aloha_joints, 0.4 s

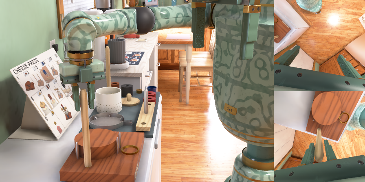R joints 93 0 -86 39 -130 111 91, 605 -54 1058, 0 0 -100, -100 -3 0, 28. L joints 140 52 -115 92 161 -126 86, 450 324 1269, 0 0 -100, -9 100 0, 110. Torso joints 387. Base. Camera 809 796 1375, -37 -88 -31, -92 39 -1
[2.443, 0.908, -2.007, 1.608, 2.816, -2.198, 1.508, 1.00, 1.631, -0.002, -1.503, 0.675, -2.265, 1.944, 1.584, 0.25, 0.387, 0.000, 0.000, 0.000]

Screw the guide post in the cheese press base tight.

[2.443, 0.909, -2.007, 1.608, 2.815, -2.198, 1.508, 1.00, 1.660, 0.002, -1.591, 0.682, -2.155, 1.895, 0.762, 0.25, 0.387, 0.000, 0.000, 0.000]
